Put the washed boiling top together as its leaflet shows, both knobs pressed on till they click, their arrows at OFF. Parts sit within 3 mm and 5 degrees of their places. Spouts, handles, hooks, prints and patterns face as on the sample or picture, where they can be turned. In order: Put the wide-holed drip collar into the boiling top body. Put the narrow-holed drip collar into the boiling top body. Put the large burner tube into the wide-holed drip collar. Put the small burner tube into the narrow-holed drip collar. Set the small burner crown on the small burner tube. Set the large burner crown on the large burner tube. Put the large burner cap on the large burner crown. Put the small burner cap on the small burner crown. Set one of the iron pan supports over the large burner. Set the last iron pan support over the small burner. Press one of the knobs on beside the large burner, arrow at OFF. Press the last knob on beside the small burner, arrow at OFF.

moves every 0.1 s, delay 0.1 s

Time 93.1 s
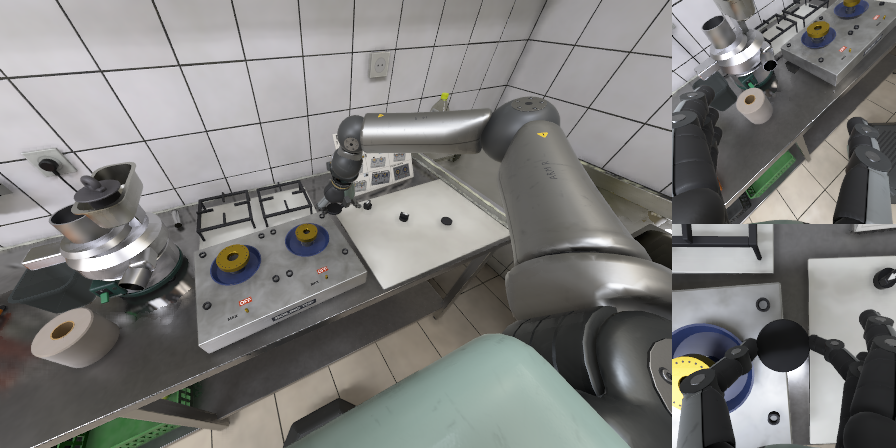C545 R494624390484593534587497549046t500466644i523579645m500530646r477584643e574539342 L373579231511551585590530470126t500576645i523426647m500426647r477426647e423569127 E476545

R457486471500490501500
R457485470500490500500
R457485470500490500500
R456485470500490500500
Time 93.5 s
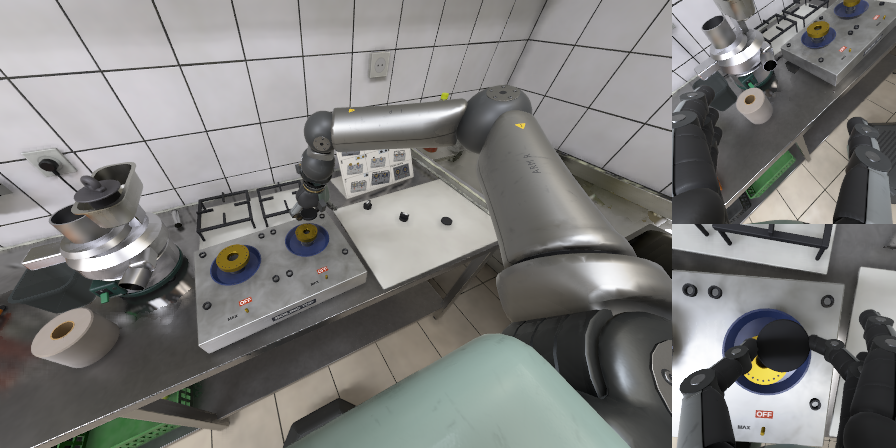C545 R475618377479592532579497561046t500466644i523579645m500530646r477584643e561536343 L373579231511551585590530470126t500576645i523426647m500426647r477426647e423569127 E476545

R457485471499490501500
R457486471499490501500e466490497
R456486471500490500500e464489495
R457488471500490500500e462490493
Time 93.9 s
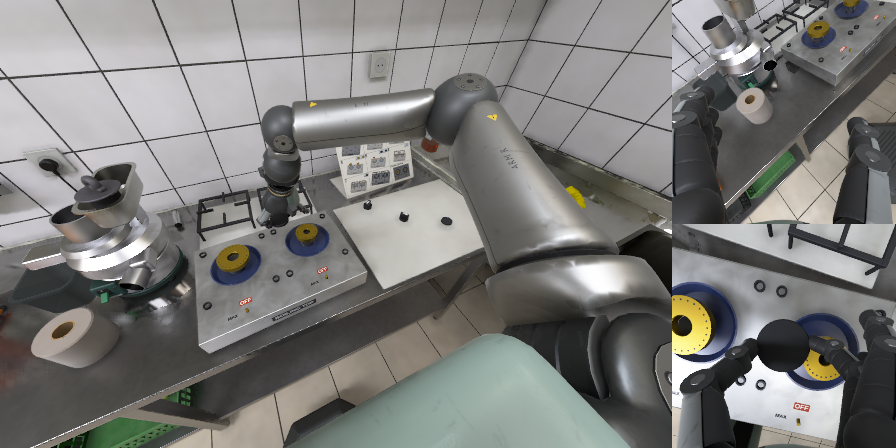C545 R455612363474593527569498573046t500466644i523579645m500530646r477584643e546532342 L373579231511551585590530470126t500576645i523426647m500426647r477426647e423569127 E476545

R457491470500490501500e462494492
R456496470500490501500e462500492
R459503472500490501500e462503491
R466513476500492500500e467508492
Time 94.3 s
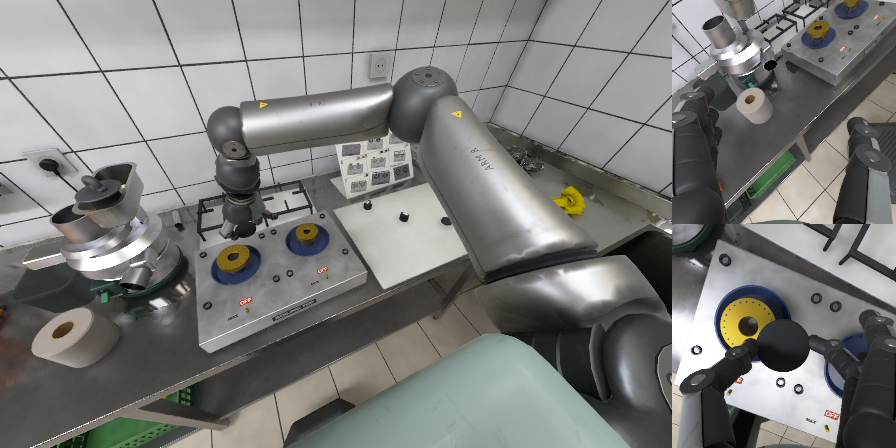C545 R438611352470593524558498581046t500466644i523579645m500530646r477584643e534530339 L373579231511551585590530470126t500576645i523426647m500426647r477426647e424569127 E476545

R477522483500494500500
R486524490500496501500
R495520495
R500512498
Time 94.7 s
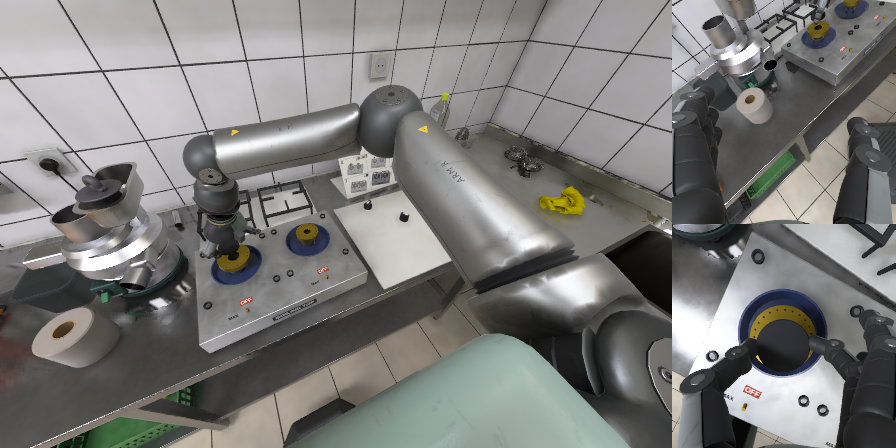C545 R429620345469593521552498586046t500466644i523579645m500530646r477584643e523535336 L373579231511551585590530470126t500576645i523426647m500426647r477426647e424569127 E476545

R502504499
hold
hold
hold
R502504500
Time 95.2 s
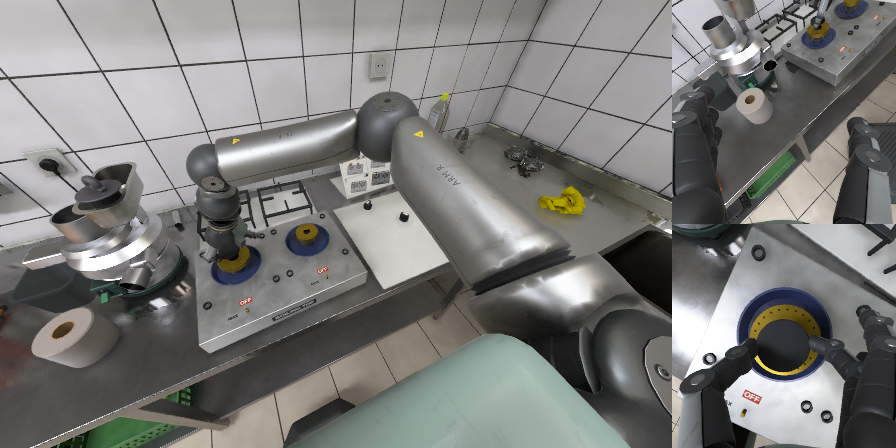C545 R428622345468592521552498586046t500466644i523579645m500530646r477584643e523537337 L373579231511551585590530470126t500576645i523426647m500426647r477426647e424569127 E476545

R502509501
R502510500
R502508499
R502504499
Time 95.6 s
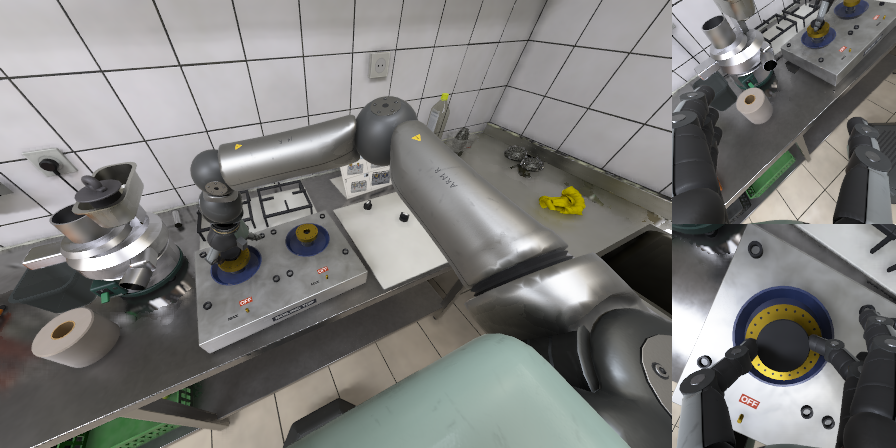C545 R428626345468592521552498586046t500466644i523579645m500530646r477584643e522539337 L373579231511551585590530470126t500576645i523426647m500426647r477426647e424569127 E476545

hold
hold
hold
R501500500500500499500t500518495m500472491r500503499
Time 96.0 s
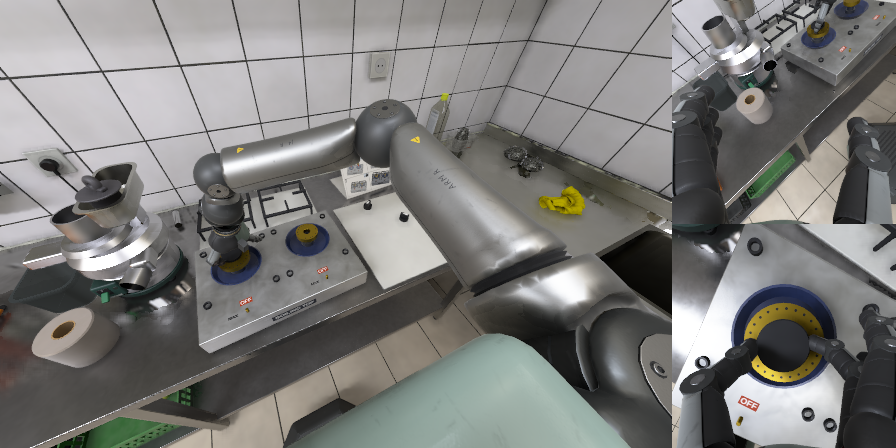C545 R428627345468592521552498586046t500467644i523579645m500530646r477584643e522540337 L373579231511551585590530470126t500576645i523426647m500426647r477426647e424569127 E476545

R501499500t500500501m500499500r500501500
Rt500499500m500500501
Rm500500499r500498501
R501499499t500499500m500499500
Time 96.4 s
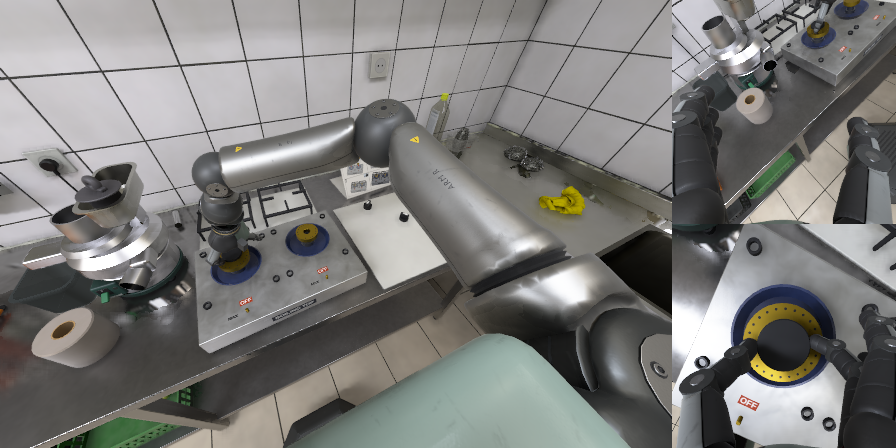C545 R428627345469593521552498586050t500465645i523579645m500533647r477585643e522540337 L373579231511551585590530470126t500576645i523426647m500426647r477426647e424569127 E476545

Rt500499500i500502499m500500499r500499500
Rt500495500i500506497m500505500r500504498
Rt500490500i500513492m500509499r500512492
Rt500489500i500516490m500508500r500512492
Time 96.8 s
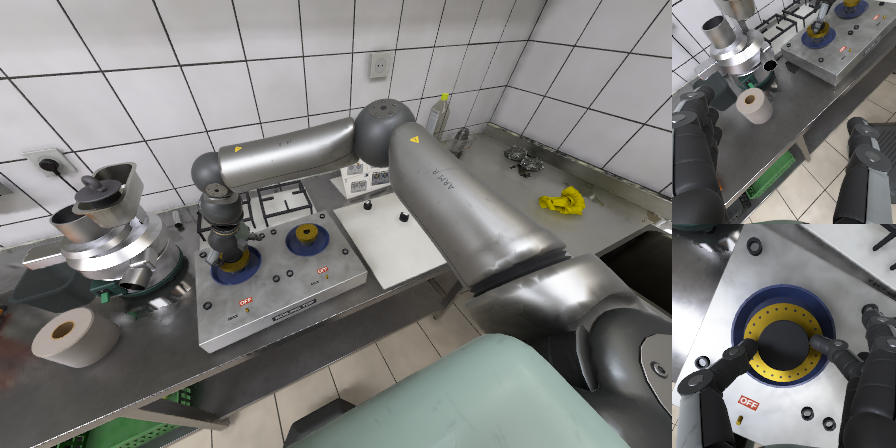C545 R428627345469593521552498586055t500463645i523582643m500536647r477586642e522540337 L373579231511551585590530470126t500576645i523426647m500426647r477426647e424569127 E476545

Rt500490500i500516490m500504500r500506495
R502498499t500497500i500511492r500510492
R502492499t500502500i500507495
R502484500
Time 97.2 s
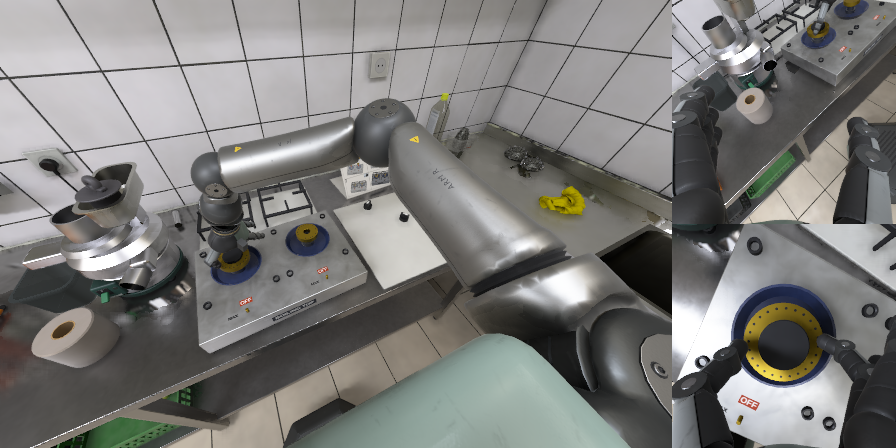C545 R429626345469593521552498586070t500454645i523599632m500541647r477595635e522539337 L373579231511551585590530470126t500576645i523426647m500426647r477426647e424569127 E476545

R506477501500501500500t500503500i500502498
R512473503500503500500r500504497
R524475508500506500500
R535481511500508500500
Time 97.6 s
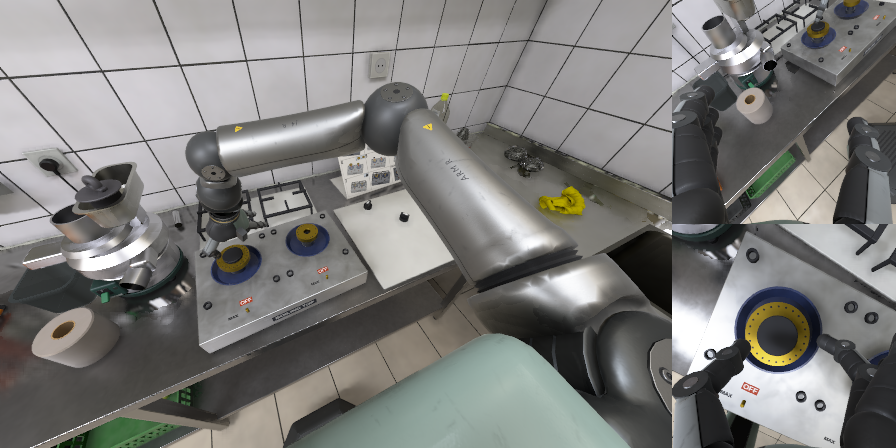C545 R434615347470593523556498583067t500457645i523602629m500541647r477601630e528533338 L373579231511551585590530470126t500576645i523426647m500426647r477426647e424569127 E476545

R544489515500511500500
R549496516500512499500
R550502516500512499500
R550506516500513500500
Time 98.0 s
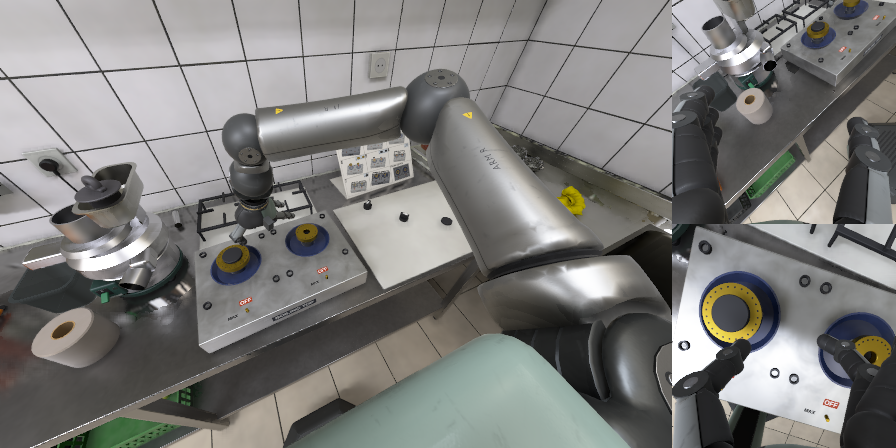C545 R454613355475593528569497572067t500457645i523602629m500541647r477603629e543531341 L373579231511551585590530470126t500576645i523426647m500426647r477426647e424569127 E476545

R549508515500513500500
R550508516500513500500
R550508516500512500500e536502500
R551509516500512499500e534493496
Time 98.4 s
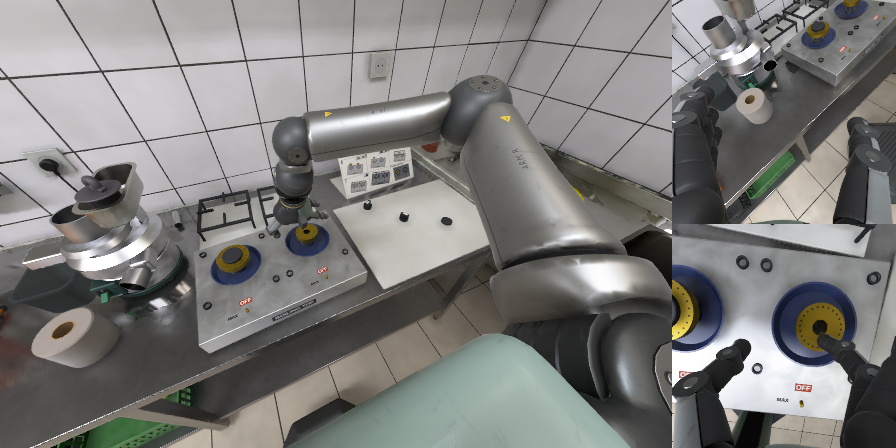C545 R475617362480593532582498557067t500457645i523602629m500541647r477603629e560534343 L373580231512551585590530470126t500576645i523426647m500426647r477426647e424569127 E476545

R549508516500513499500e532495495
R549508515500513500500e533502495
R549509516500513500500
R549509516500512500500
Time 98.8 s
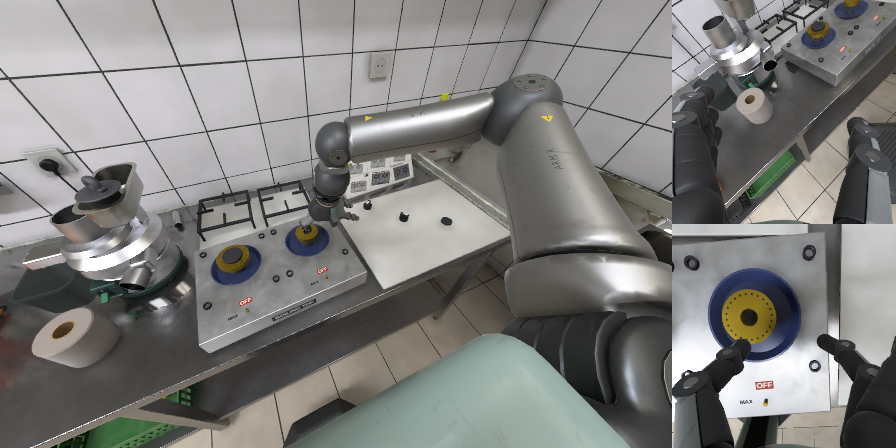C545 R494621369486593535590498543067t500457645i523602629m500541647r477603629e572533341 L373580231511551585590530470126t500576645i523426647m500426647r477426647e423569127 E476545

R550509516500512499500
R550508516500513499500
R549508516500513500500
R549509516501512500500e529507488
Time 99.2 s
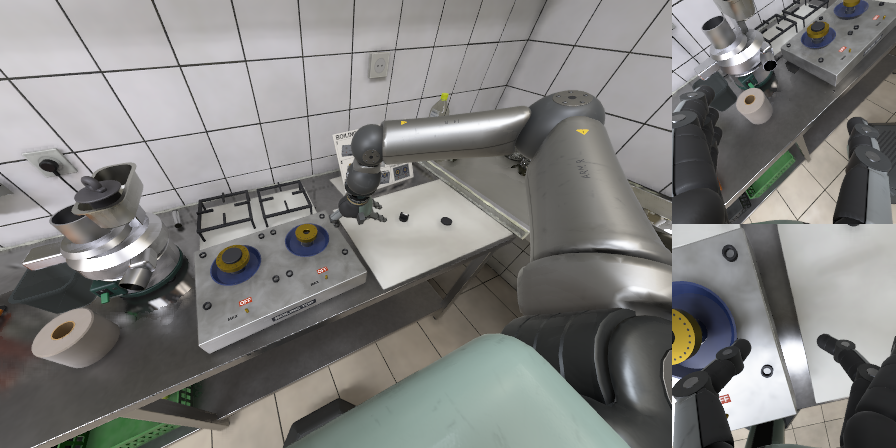C545 R515625377493593536597497524067t500457645i523602629m500541647r477603629e587537338 L373580231511551585590530470126t500576645i523426647m500426647r477426647e423569127 E476545

R550509516501512500500
R549508516500513500500
R549508516500513499500
R549509516500513499500
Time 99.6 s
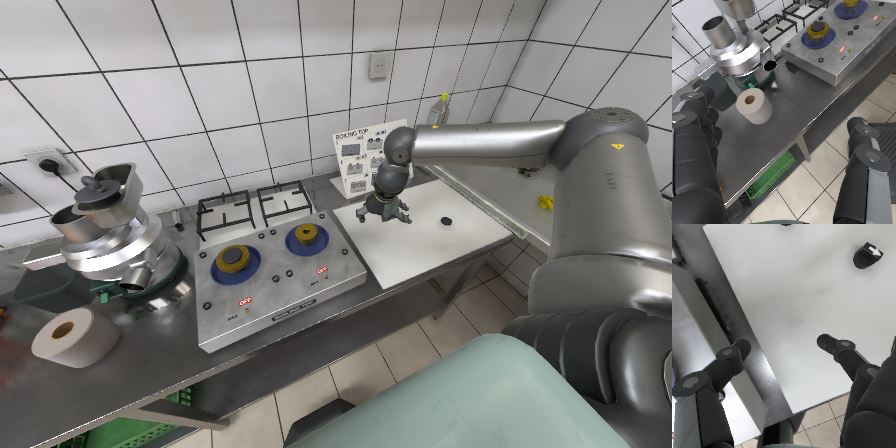C545 R539629386501593537600497503067t500457645i523602629m500541647r477603629e602542331 L373579231511551585590531470126t500576645i523426647m500426647r477426647e423569127 E476545

R549509516500513500500
R549508516501512500500
R549508516501512500500
R549508516500513500500
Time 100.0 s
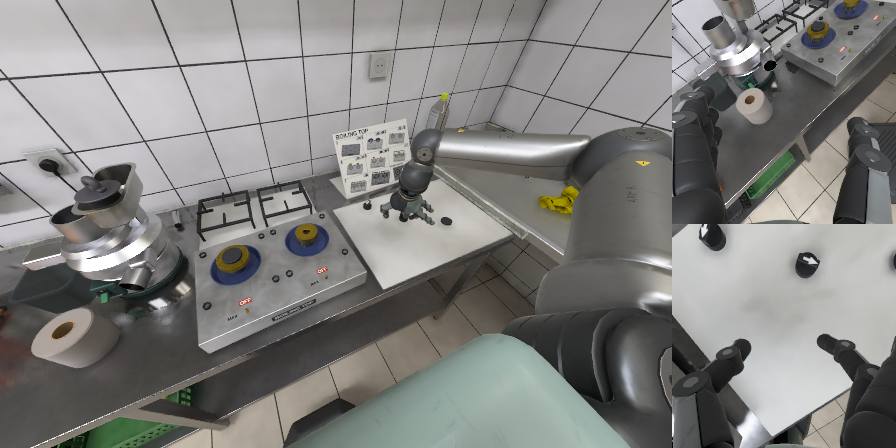C545 R558633393508593537599497487067t500457645i523602629m500541647r477603629e609545327 L373579231511551585590530470126t500576645i523426647m500426647r477426647e423569127 E476545

R549508516500513499500
R549509517501513499500
R549509517501513500500
R549508516500513500500
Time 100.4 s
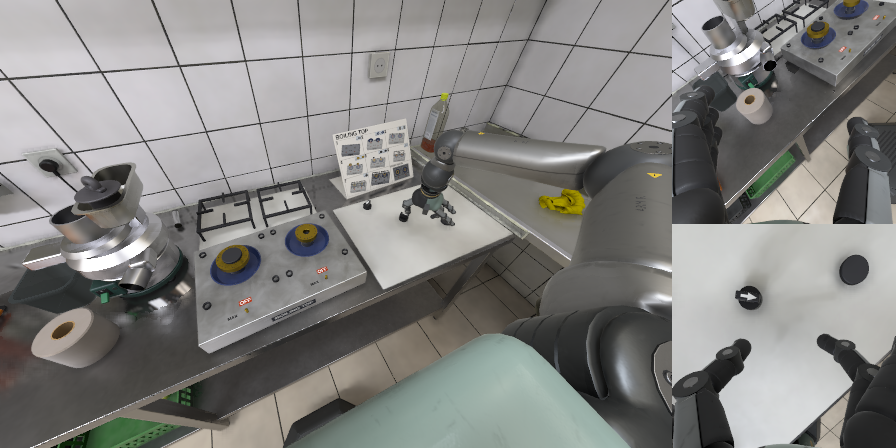C545 R579637401515593534594497467067t500457645i523602629m500541647r477603629e614549323 L373579231511551585590530470126t500576645i523426647m500426647r477426647e423569127 E476545

R548508515500512499500e500502500
R547508516501512499500e498502502
R543506515501511500500e496503505
R538506512500510500500e495502504
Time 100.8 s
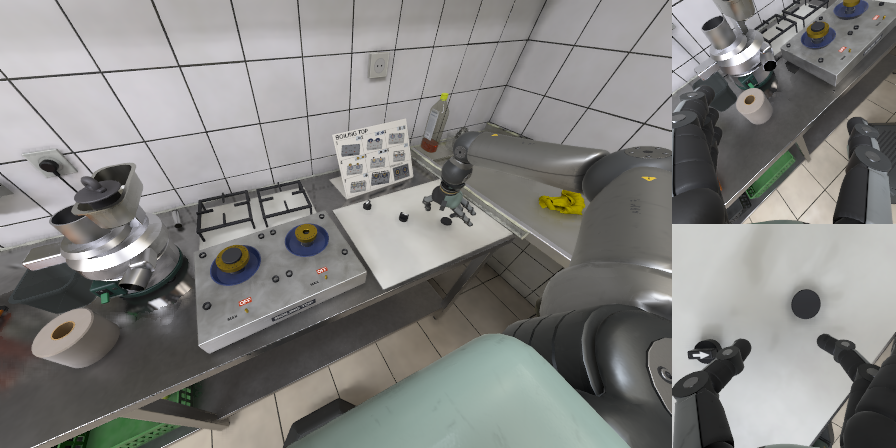C545 R602641410521593530586497449067t500457645i523602629m500541647r477603629e614551323 L372579231511551585590531470126t500576645i523426647m500426647r477426647e423569127 E476545

R528504508500507499500
R517502505501504499500
R508500502501502500500
R503499500
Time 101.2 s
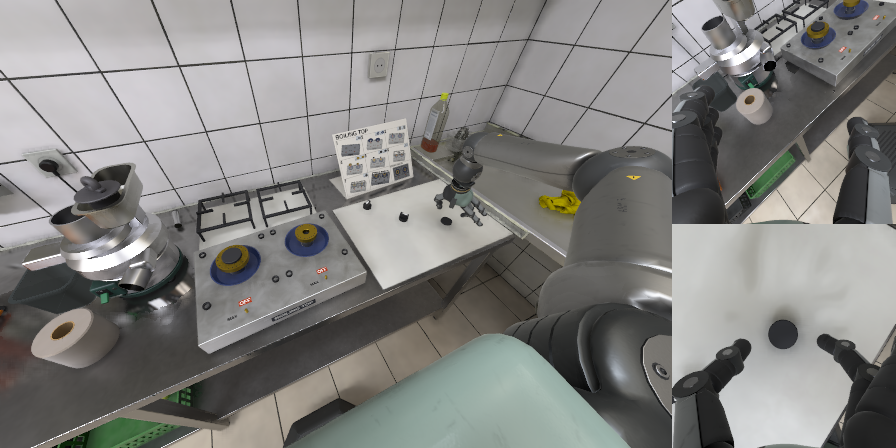C545 R611643413524593529582497443067t500457645i523602629m500541647r477603629e612552325 L373579231511551585590531470126t500576645i523426647m500426647r477426647e423569127 E476545

hold
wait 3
R499499499
hold
hold
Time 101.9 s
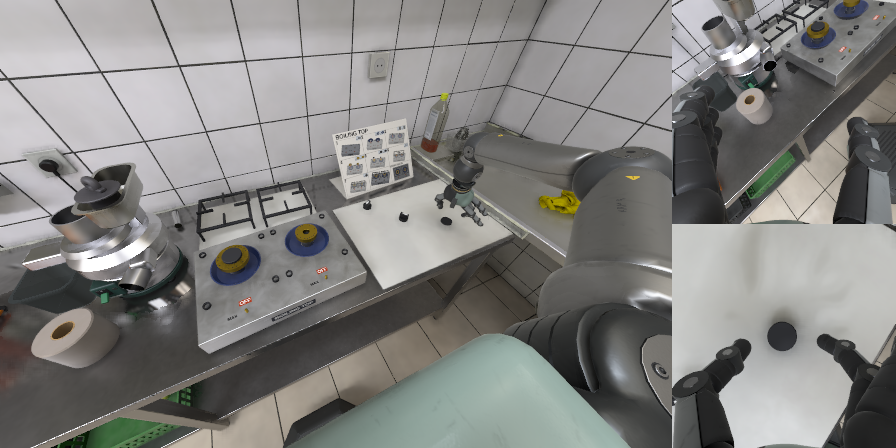C545 R611643413524593529582497442067t500457645i523602629m500541647r477603629e612552325 L373579231511551585590531470126t500576645i523426647m500426647r477426647e423569127 E476545

hold
R500504499t500503500m500497500
R499510500500501500500t500505500m500495500
R499517501t500501500m500499500
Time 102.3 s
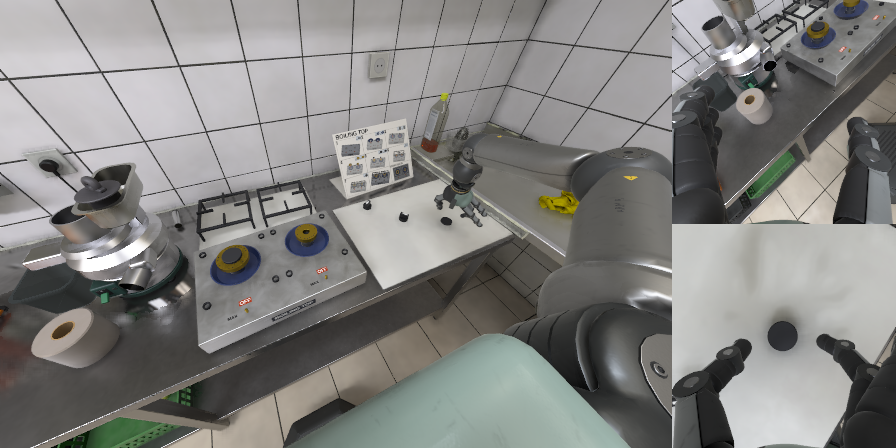C545 R611645413524593529581497442063t500459645i523602629m500539647r477603629e611552326 L373579231511551585590531470126t500576645i523426647m500426647r477426647e423569127 E476545

R500521501501500500500t500508500i500498502m500488499r500498502
R500520500501500500500t500501500i500501500m500499500r500500499
R500516499t500504500i500501500m500494500r500499500
R500512498t500500501m500503500r500501499
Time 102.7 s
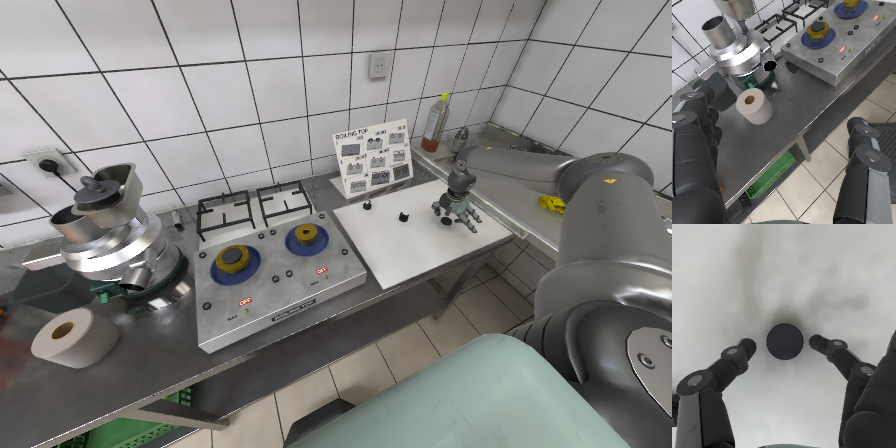C545 R611654413524593529581497442054t500462645i523603629m500534646r477601630e609556327 L373579231511551585590531470126t500576645i523426647m500426647r477426647e423569127 E476545

R501508498t500500501
R500504499t500499500m500503500
hold
hold
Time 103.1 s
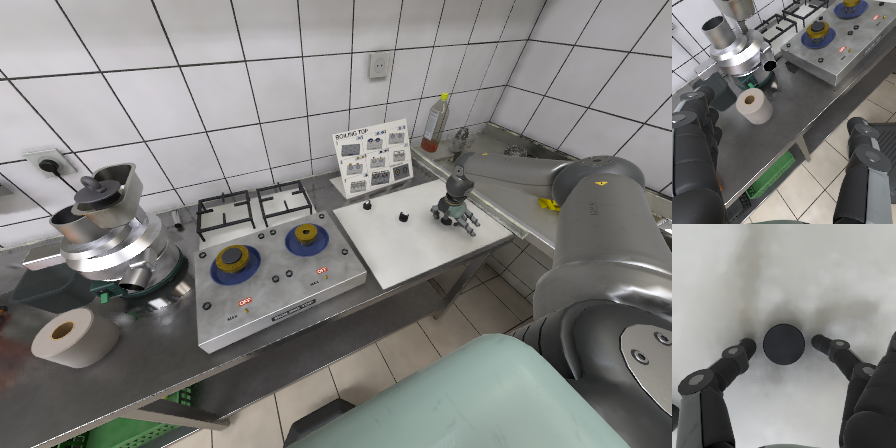C545 R611657413524592529581497442056t500462645i523603629m500536646r477603629e609557328 L373579231511551585590531470126t500576645i523426647m500426647r477426647e423569127 E476545

hold
Rt500502500m500498500
Rt500505500m500495500
R501499499
Rt500505500m500495500
Rt500505500m500495500
Rt500505500m500495500
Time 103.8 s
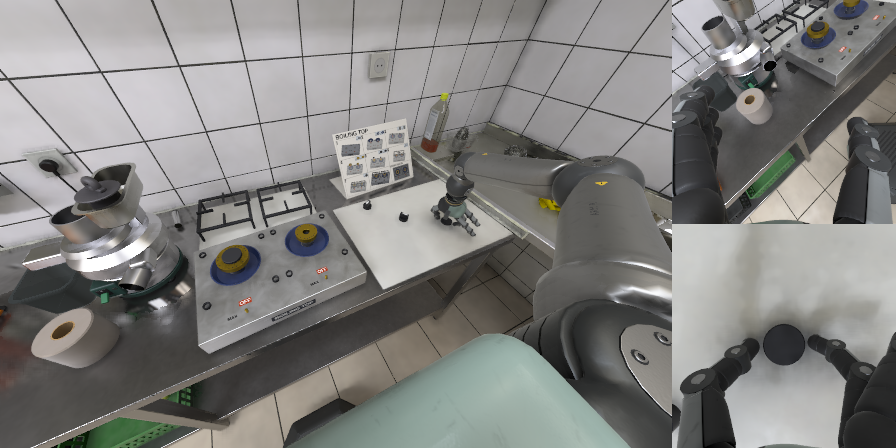C545 R611657413524592529581497442047t500466645i523603629m500531647r477603629e609557328 L373579231511551585590531470126t500576645i523426647m500426647r477426647e423569127 E476545

Rt500505500m500495500
Rt500506500m500495500
Rt500506498m500492498
Rt500518494i500496503m500473490r500495504
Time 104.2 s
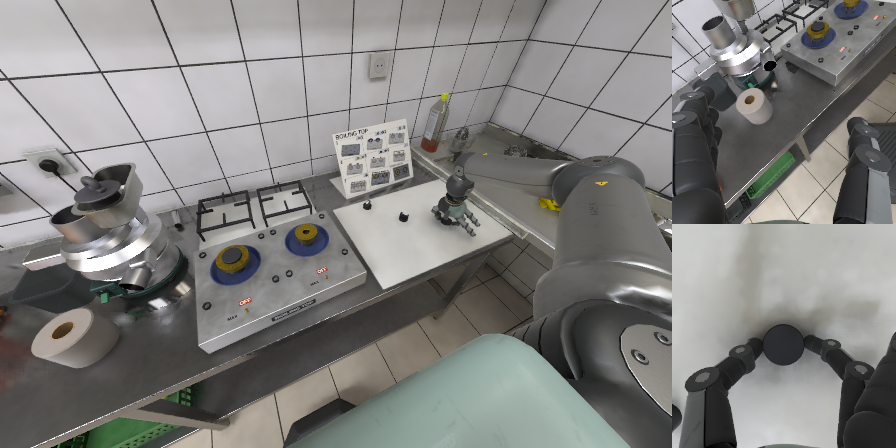C545 R611657413524592529581497442039t500470645i523603629m500527647r477603629e609557328 L373579231511551585590531470126t500576645i523426647m500426647r477426647e423569127 E476545

Rt500529488i500494505m500458478r500494505
Rt500532485i500494505m500453473r500494505
Rt500533485i500494505m500453473r500494505
R499492499t500532486i500494505r500494505
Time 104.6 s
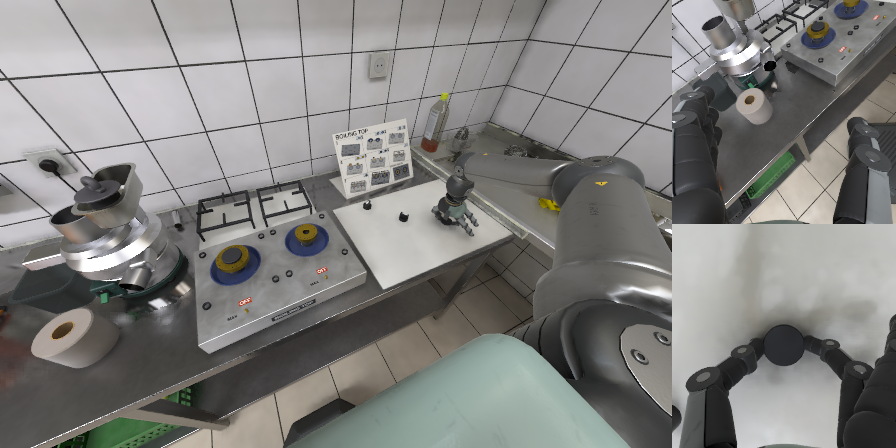C545 R611657413524593529581497442035t500473644i523597633m500526646r477597633e609557328 L373579231511551585590531470126t500576645i523426647m500426647r477426647e423569127 E476545

R498485499i500493505r500493505
R491482497500498500500i500493504r500493504
R482483493500495500500i500496503r500494504
R470483489500491500500i500495503r500493504
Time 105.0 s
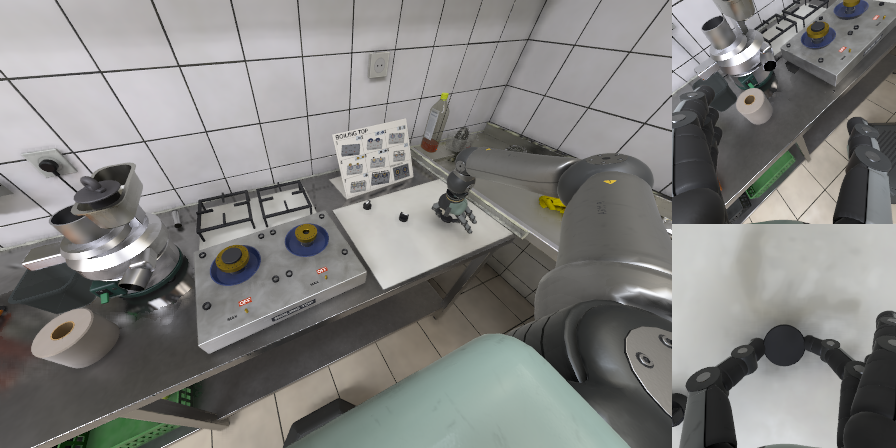C545 R609652413524593530582497443035t500473644i523589640m500526646r477589639e610555326 L373579231511551585590531470126t500576645i523426647m500426647r477426647e423569127 E476545

R460484486500488500500
R453485485500486500500i500498501e504492495
R451487484500486500500i500498501r500497501e501492498
R450487484500486500500e498493501
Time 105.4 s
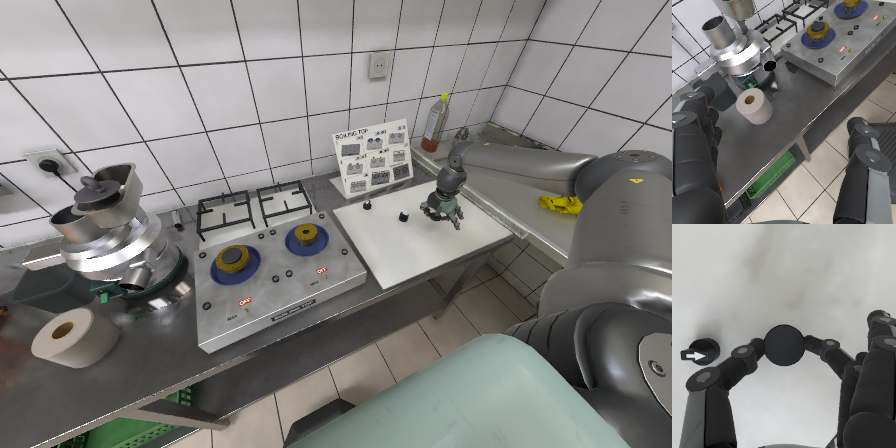C545 R590645407518592534592497460035t500473644i523585642m500526646r477583643e613551324 L373579231511551585590531470126t500576645i523426647m500426647r477426647e423569127 E476545

R451487484500486500500i500498501r500497501
R451487484499485500500i500498501r500497501
R450486484499485501500
R450486484500485501500
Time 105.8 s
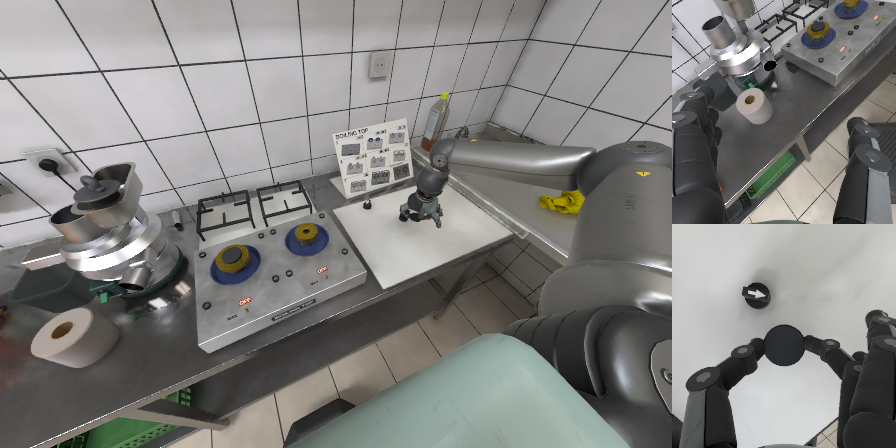C545 R571640400511592537598497478035t500473644i523583643m500526646r477579644e612549325 L373579231511551585590531470126t500576645i523426647m500426647r477426647e423569127 E476545

R452487484500486500500
R451487484500486500500e483490512
R451487485500486501500e482489512
R451487485500485501500e481491512
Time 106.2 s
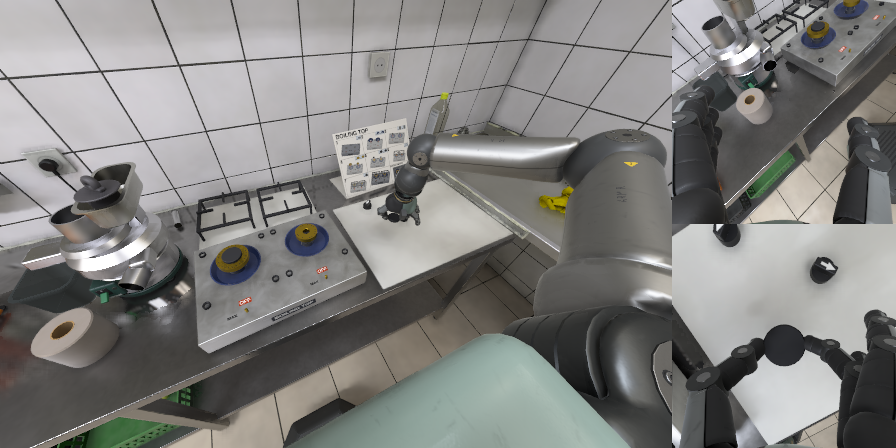C545 R546634392502592539600497503035t500473644i523583643m500526646r477578645e604545330 L373579231511551585590530470126t500576645i523426647m500426647r477426647e423569127 E476545

R452487484500485500500e479490512
R451487484500485500500
R452487485499486500500
R450487484499485501500
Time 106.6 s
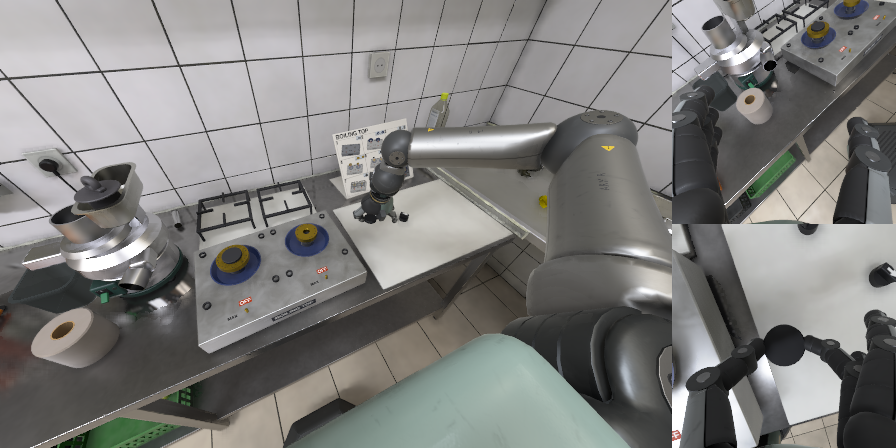C545 R527629386494592538597497522035t500473644i523583643m500526646r477578645e597542334 L373579231511551585590531470126t500576645i523426647m500426647r477426647e423569127 E476545

R451487484500485501500
R451486484500485501500
R452487485500486500500e468487509
R452488485500486500500
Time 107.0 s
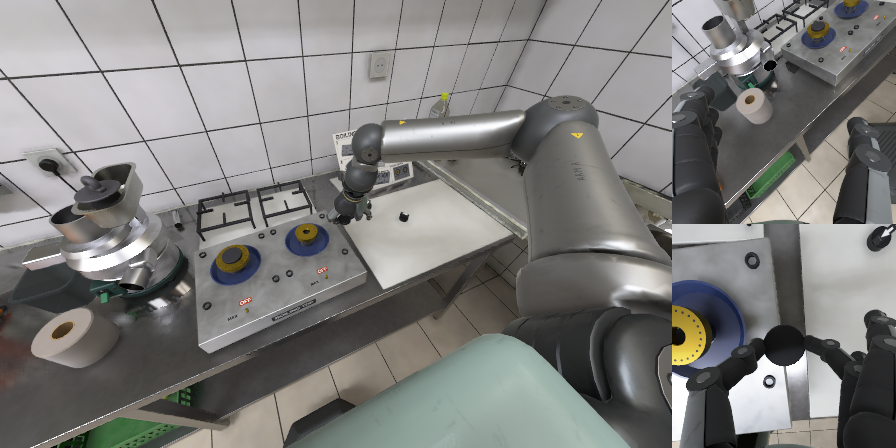C545 R505624379485592535590497544035t500473644i523583643m500526646r477578645e585538339 L373579231511551585590530470126t500576645i523426647m500426647r477426647e423569127 E476545

R452488485500486500500
R459492487500488501500
R466497489500489501500
R479504493500493501500
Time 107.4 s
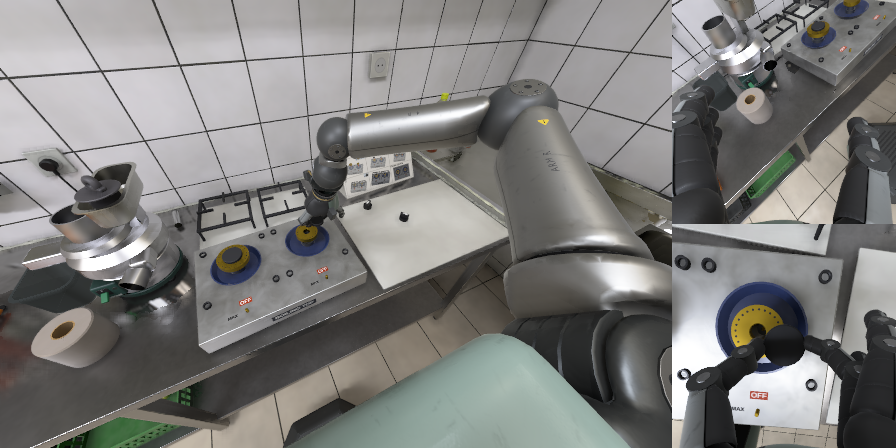C545 R485620372479592532579497561035t500473644i523582643m500526646r477578645e571534342 L373579231511551585590530470126t500576645i523426647m500426647r477426647e424569127 E476545

R490508496500497501500
R497506498
R500501499500499500500
hold
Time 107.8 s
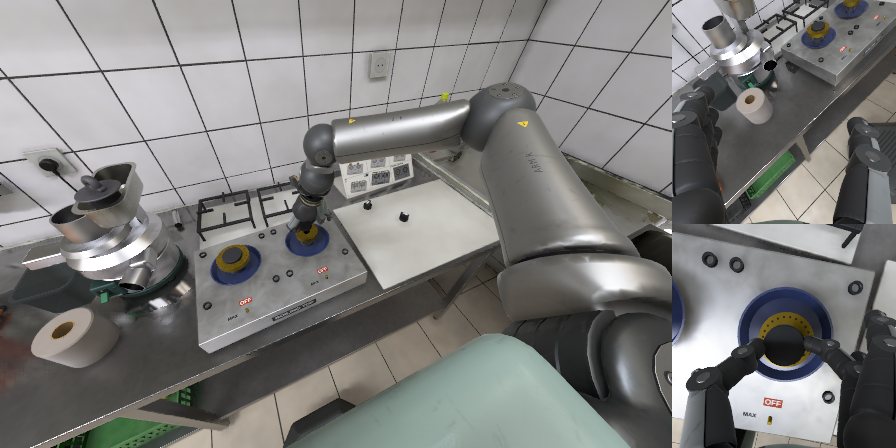C545 R478622370476592530575498567035t500473644i523582643m500526646r477578645e565536343 L373579231511551585590530470126t500576645i523426647m500426647r477426647e423569127 E476545

hold
hold
R502499500
R503499501
hold
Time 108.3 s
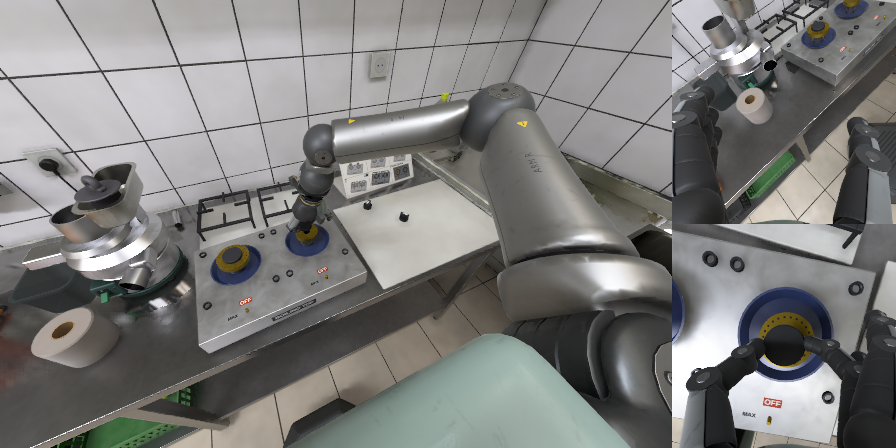C545 R478622370476592530574497567035t500473644i523582643m500526646r477578645e566536343 L373579231511551585590530470126t500576645i523426647m500426647r477426647e423569127 E476545

R503499499
R502499499
hold
hold
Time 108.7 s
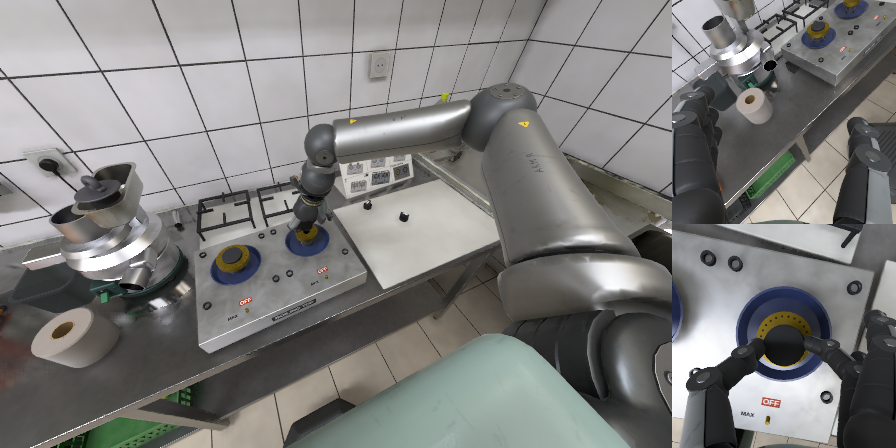C545 R478622370476592530574497567035t500473644i523582643m500526646r477578645e566536343 L373579231511551585590530470126t500576645i523426647m500426647r477426647e423569127 E476545

R501504499
R502509499
R502510500
R502509500
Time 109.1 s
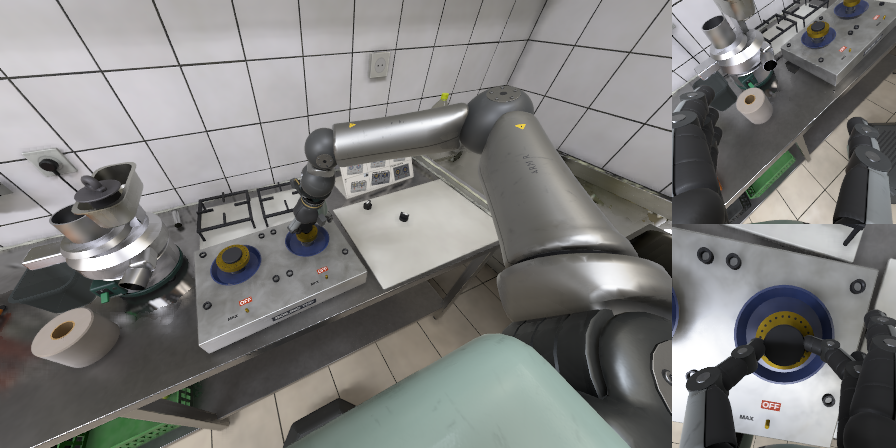C545 R478625370476592530574497567035t500473644i523582643m500526646r477578645e566537343 L373579231511551585590530470126t500576645i523426647m500426647r477426647e423569127 E476545

hold
hold
hold
Rt500524491i500499500m500462482
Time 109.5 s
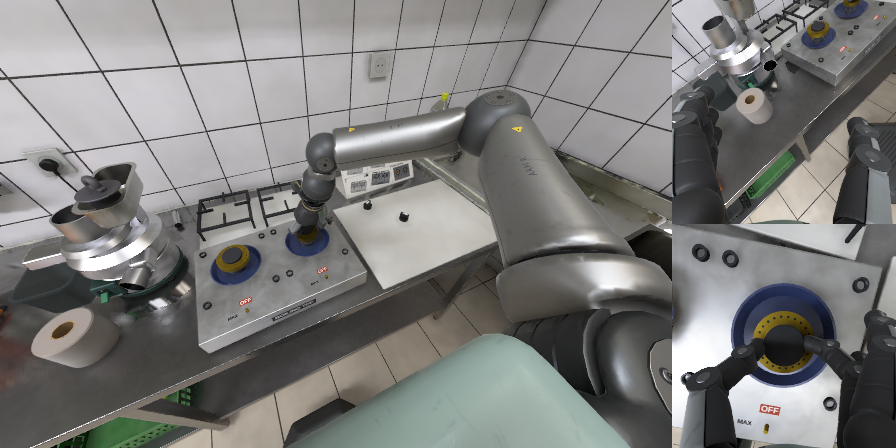C545 R478627371476592530574497567035t500473644i523582643m500526646r477578645e566538344 L373579231511551585590530470126t500576645i523426647m500426647r477426647e423569127 E476545

R501498500499500499500t500509498m500486496
Rt500499500i500501500m500500501
Ri500501500m500501500
Rt500499500
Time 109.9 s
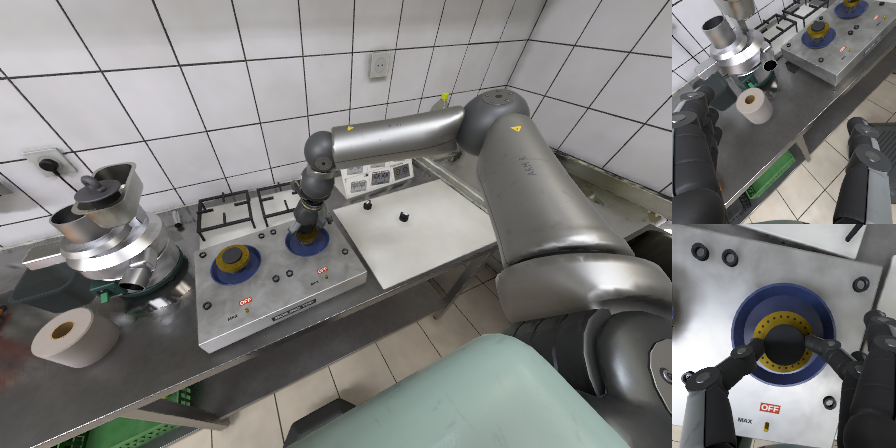C545 R478626371477593529574498567039t500471644i523583643m500528647r477578645e565538343 L373579231511551585590530470126t500576645i523426647m500426647r477426647e423569127 E476545

hold
Rt500497500m500501499
Rt500493500i500506496m500506500r500508496
Rt500491500i500511493m500508500r500514493
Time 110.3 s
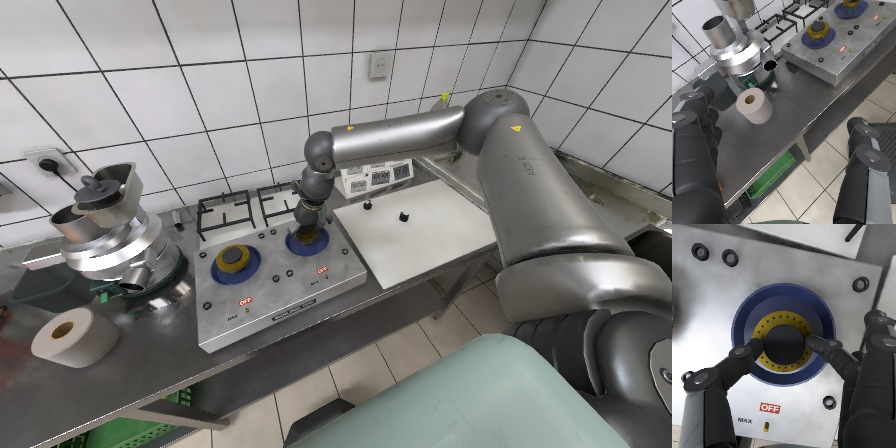C545 R478626371477593529574497567042t500470644i523583643m500529646r477578645e565538344 L373579231511551585590530470126t500576645i523426647m500426647r477426647e423569127 E476545

Rt500494500i500512492m500505500r500514492
Rt500499500i500512491m500501500r500513491
R501494499t500497500i500510492m500502500r500511491
R502488499t500494500i500507494m500506500r500509493
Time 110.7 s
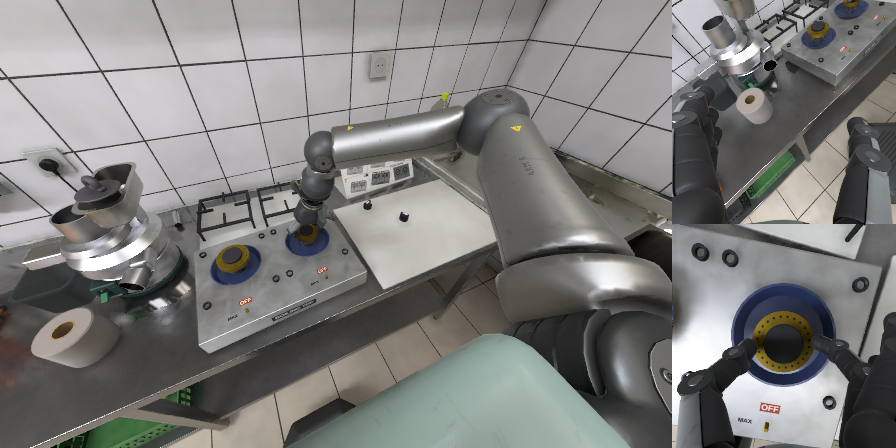C545 R478626371477593529574497567053t500464644i523597634m500535646r477595635e565538343 L373579231511551585590530470126t500576645i523426647m500426647r477426647e423569127 E476545

R507485502501501500500t500490500m500509500
R513486505501503501500t500489500i500502498m500511500
R523489509501505501500t500488500m500511500
R533491514501507501500t500488500m500512500
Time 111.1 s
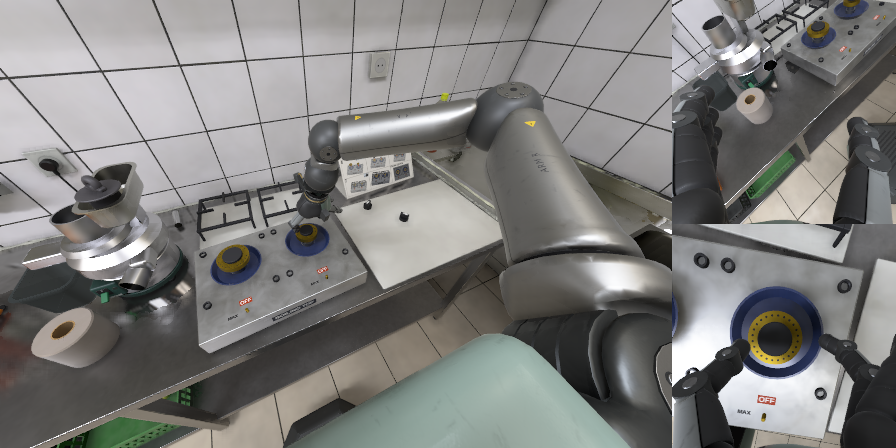C545 R484620373478592531577497564076t500453645i523602629m500547647r477602629e571535342 L373579231511551585590530470126t500576645i523426647m500426647r477426647e424569127 E476545

R541493518501509501500t500487500m500512500e532498492
R545495520502509501500t500487500m500512500e534499490
R547495521503510501500t500487500m500511500
R547496521502510501500t500490500
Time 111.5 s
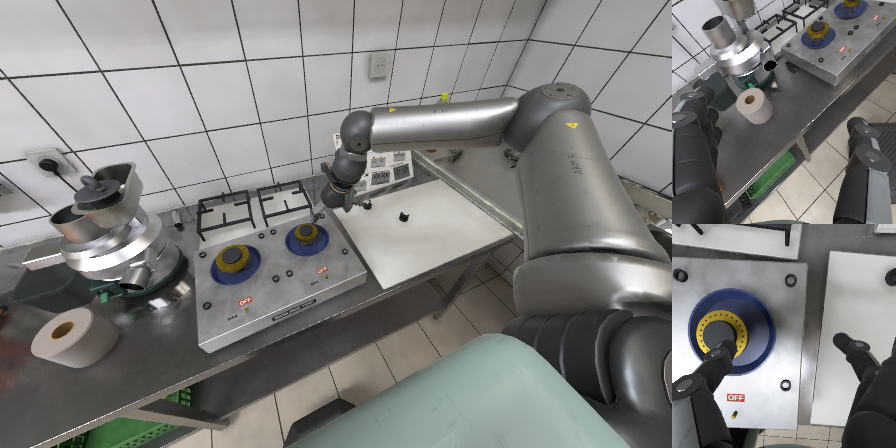C545 R500618381480591536584497554102t500440645i523602629m500560647r477602629e581535339 L373579231511551585590530470126t500576645i523426647m500426647r477426647e423569127 E476545

R547496521502510501500m500504500
R548496521503510501500t500498500
R546496521503510501500
R546496521503510501500e524502486
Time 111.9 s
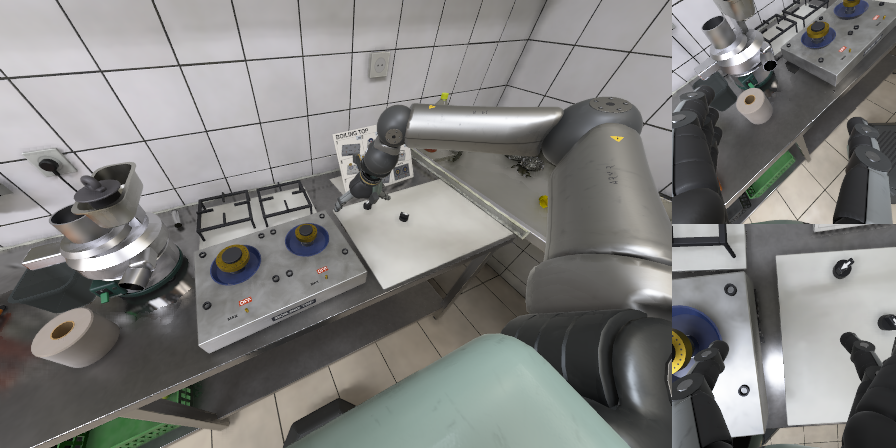C545 R520616391484589542592497540114t500433645i523602629m500565647r477602629e596538334 L373579231511551585590530470126t500576645i523426647m500426647r477426647e423569127 E476545

R542496518502509500500e519502488
R536496516502508500500e516505490
R527497512502506500500e511504493
R518497508501504500500
